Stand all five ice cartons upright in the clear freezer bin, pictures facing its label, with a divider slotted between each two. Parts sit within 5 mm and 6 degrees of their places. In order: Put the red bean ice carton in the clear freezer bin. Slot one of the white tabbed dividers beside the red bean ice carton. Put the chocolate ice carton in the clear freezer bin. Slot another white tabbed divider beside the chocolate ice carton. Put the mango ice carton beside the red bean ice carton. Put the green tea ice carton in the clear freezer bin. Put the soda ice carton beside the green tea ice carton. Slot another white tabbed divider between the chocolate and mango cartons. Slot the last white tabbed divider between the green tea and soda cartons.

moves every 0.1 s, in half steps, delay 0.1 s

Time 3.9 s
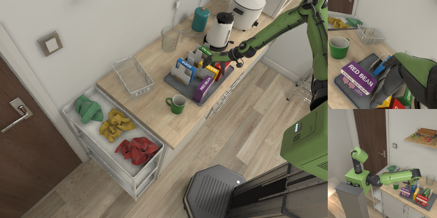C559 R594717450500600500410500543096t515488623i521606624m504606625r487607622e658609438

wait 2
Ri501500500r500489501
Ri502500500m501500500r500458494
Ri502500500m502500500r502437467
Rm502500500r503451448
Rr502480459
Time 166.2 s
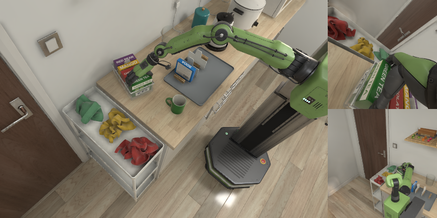C559 R493733436488598514416497446096t515477617i522616617m505615620r487612618e582651444

R500516500e500522500
Re500508500
hold
hold
hold
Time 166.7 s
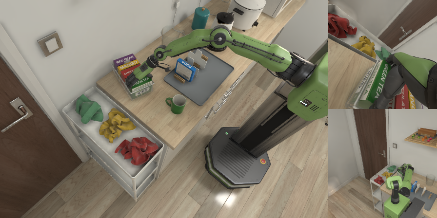C559 R493737436488598514416497446096t515477617i521616617m505615620r487612618e582656444

R502500500t499502501i500493503m500496501
Rt500501500i500498501m500499500
Rt498499499i500501499m500501499r500501499
R500500500t504497498i500502498m500502498r500503498
Rt499496498i500502498m500503498r500504497
Rt498495497i500504497m500505496r500508495
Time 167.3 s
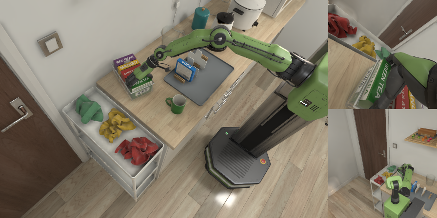C559 R493737436488598514416498446096t516475616i522620615m505618618r487614617e582656444

Rt497490490i499510491m500510491r500513490
Rt500492492i499508494m499508493
Rt501496495i500504497r500507494
Rt501500500
hold
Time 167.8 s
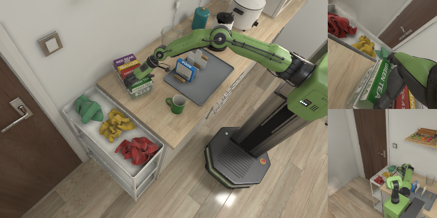C559 R493737436488598514416497446096t515465607i521629608m504628610r487628606e582656444

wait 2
R500498500
R500490500e500492500
R500476500e500476500
R502460498e500462500
R502446498e500454500
R502442498e500452500
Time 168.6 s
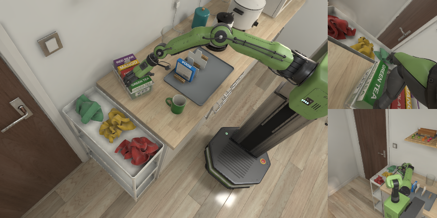C559 R493732436488598513416497446096t515465608i521629608m504628610r487629606e582651444

R502446500e500454500
R502450500e500454500
R502450500e500454500
R504450499e500454500
R504452499e500454500
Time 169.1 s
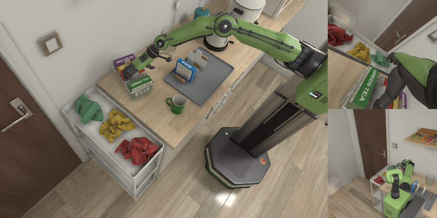C559 R492718436488598513416497445096t515465608i521629608m504628610r487629606e582639444

R504454499e500454500
R504464499e500456500
R504480499e500472500
R502494500
hold
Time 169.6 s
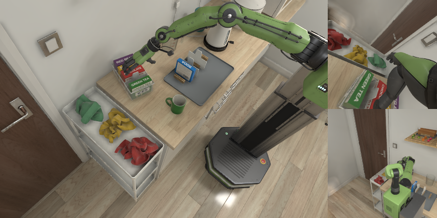C559 R493708436488598513416497446096t515465608i521629608m504628610r487629606e582627445

hold
hold
hold
B496500500
B484500500
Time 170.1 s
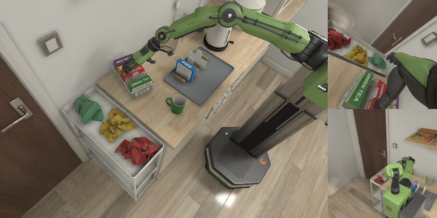C559 R493709436488598514416497446096t515465608i521629608m504628610r487629606e582627445

B467500499
B454500499
R510492510 B449500498
B452500498
B462500498
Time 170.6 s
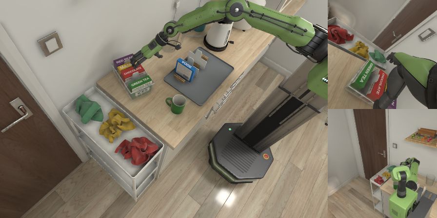C559 R505708450488598514416497446096t515465608i521629608m504628610r487629606e593627458

B479500500
hold
hold
hold
hold
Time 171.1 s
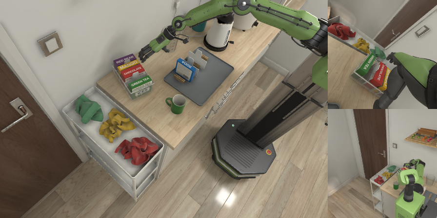C559 R511709458488598513416497446096t515465608i521629608m504628610r487629606e600627466

hold
hold
hold
hold
hold
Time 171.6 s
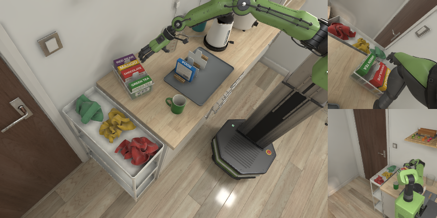C559 R511708458488598514416497446096t515465608i521629608m504628610r487629606e600627466

hold
R507494508502490500500t500501501i500499500r500498502
R514490513504476503500t500504503i499497502m500499501
R524488521504460503500t500502502i500498502m500498502
R535492528505448503500t500503502i500499501m500499500
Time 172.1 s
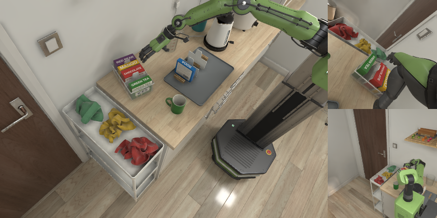C559 R512708459486598514420497440096t515466609i521627609m504628610r487627607e601627468

R543502528505442505500t501500500i500499501m500499501
R546510522505442507500t500502501i500498501
R549518519505442507500t500499500i500501500m500501500
R554522515505440507500i500501500m500500501
R558526514503440507500
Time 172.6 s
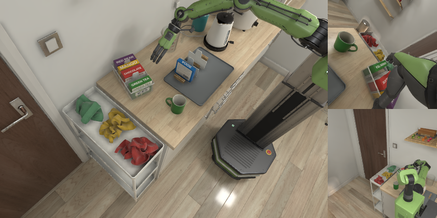C559 R522709465476597509459498409096t515469611i521625611m504627611r487627608e606632479

R558526514503442507500i500499500m500499500
R560526515502442509500
R563524513500440508500
R565520514500440508500
R562518515501442506500
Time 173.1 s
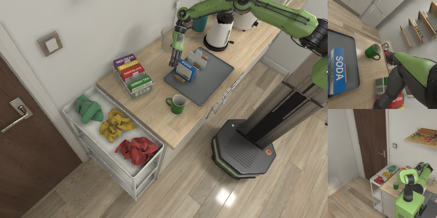C559 R538716468467594495512499401096t515467610i521625610m504626611r487627608e610637484

R564516516499442506500
R564514518496442507500
R561512519496442507500
R556508518497446505500
R540504513497458504500
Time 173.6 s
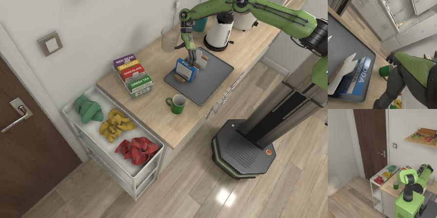C559 R554720472469592475561499421096t515467610i521625610m504626611r487627608e610639485

R527502508498472502500
R514502503500486502500
hold
hold
hold
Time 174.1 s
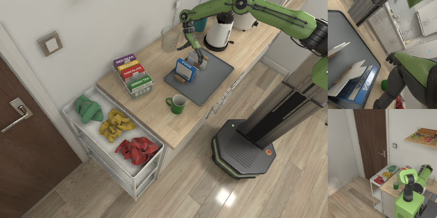C559 R560721474473590467577500437096t515467610i521625610m504626611r487627608e610639484

R500504498
R500516498e500516500
R500532500e500532500
R500548502e500544500
R498554502e500548500
R498552500e500546500
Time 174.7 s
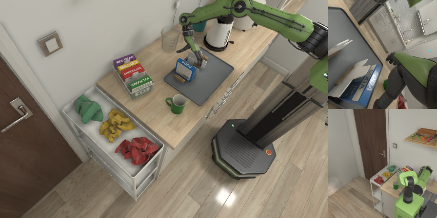C559 R560727473473590467577500436096t515467610i521625610m504626611r487627608e610644484

R498544500e500546500
R500532500e498542498
R500516500e498526498
Re498508498
hold
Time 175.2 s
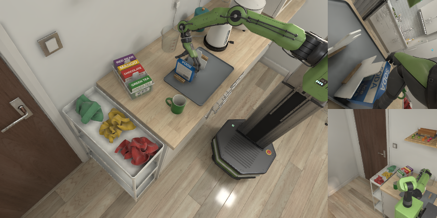C559 R560737474473591467577500437096t515467610i521625610m504626611r487627608e610655484

hold
hold
Rt500502502i500498502m500497503r500497503
Rt500509507i500489509m500489509r500489509
Rt500512507r500489508
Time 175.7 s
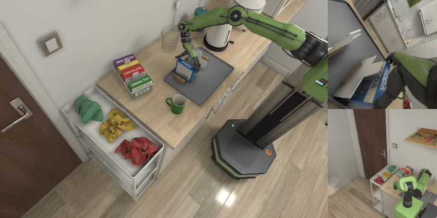C559 R560737474473590467577500437096t515469612i521624612m504624613r487625610e610655484

Rt500507505i500499500m500500499r500497502
Rt501503501m500505495
Rm500504496
Rt501503501i499495502m500498501r500497502
Rt500506502i500495503
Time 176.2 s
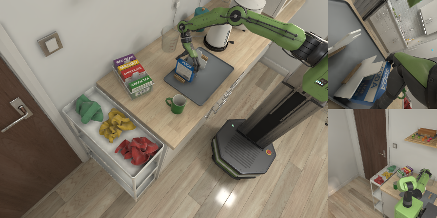C559 R560737474473591467577500437096t515475615i521622614m504623614r487620614e610655484

Rt500506503m500497502
Rt500508503i500496502m500498501
Rt500508504i500495503m500497502
Rt501509504i500494503
Rt501510504i500493503m500496501r500499501
Rt501511505i500492504m500495502r500498501
Rt500512505i500492504
Rt500513505i499491504m500495502
Rt501515505i499490505m500494502r500499501
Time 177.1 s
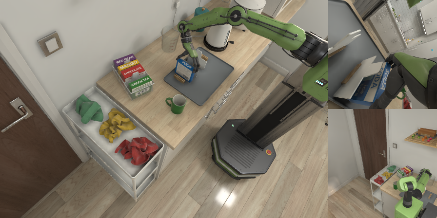C559 R560737474473590467577500437096t515479618i521619616m504618618r487614617e610655484

hold
R500496500t501516505i500489505m500493502r500499501
R500486500t501517505i500488505e500486500
R500472498t500519505i500487505m500492502r500499501e500474500
R500460498t499519505i499486505e500462500
R500448498t499520506m500491503r500499500e498454498
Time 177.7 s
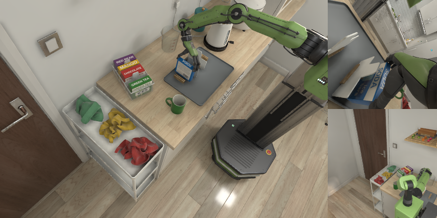C559 R560733474473591467577500437096t516481619i522618617m504617618r487613619e610652484

R502440500e498452498
R502440500m501492502e498452498
R502448498t499519505e500454500
R502450498i499488505m501493502e500454500
R504450499t499517505i499489505e500454500
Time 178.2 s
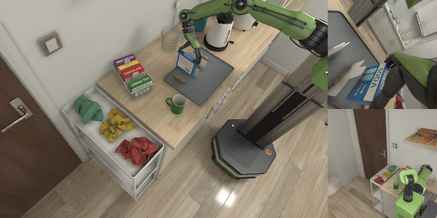C559 R560719474474591467578499437096t515481619i521617617m504617619r488612619e609640484

R504452499e500454500
R504450499t499515504i499489504e500454500
R502452498t499515504m500493501e500454500
R502450498t499513504i499490504m500494501e500454500
R502448498i499491503e500454500
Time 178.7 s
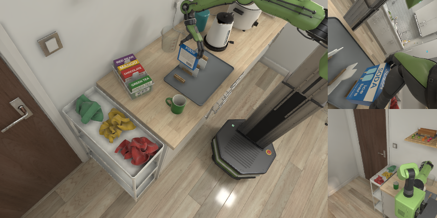C559 R560707474474591467577499437096t515480618i522617617m504616619r488612619e609627484

R502448498i499492503e500454500
R504452499e500454500
R504454499e500454500
R504460499t500515505i499491504e500456500
R502472498e502464500
